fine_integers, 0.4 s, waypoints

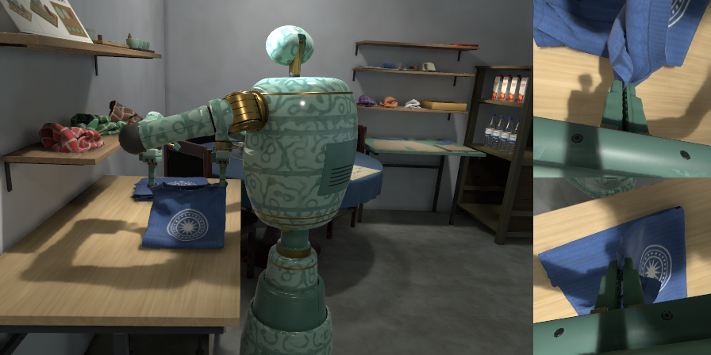R 265 110 980, -15 16 -98, -70 68 21, 5. L 437 295 979, -14 14 -98, -70 68 20, 3. Base. Camera -802 1078 1397, 64 -73 -26, -74 -67 5
26503,11009,97991,11785,-28135,-3095,465,43672,29484,97944,11889,-28111,-2814,284,0,0,0

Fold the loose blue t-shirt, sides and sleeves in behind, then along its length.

28630,9233,96310,11670,-27846,-3884,0,45475,27638,96389,11853,-27971,-3367,0,5,-7,-1
